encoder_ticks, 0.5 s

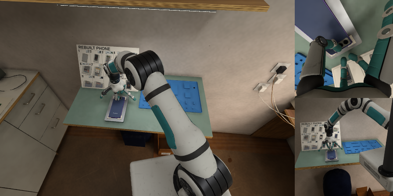R joints -24 55 75 -2 48 40, 662 259 34, 4 -1 -100, 97 -25 4, 26, tips 0 -22 134, 112 -36 129, 12 17 133, -13 16 133, -113 -36 129. Torso joints 818. Base. Camera 18 177 816, 60 -11 -80, -17 -99 0
1778,2670,2905,2026,2598,2498,26,0,-22,134,112,-36,129,12,17,133,-13,16,133,-113,-36,129,818,0,0,2048

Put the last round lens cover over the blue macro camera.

1882,2601,3009,2033,2565,2390,27,0,-21,133,112,-37,129,12,17,133,-12,16,133,-113,-36,129,818,0,0,2048
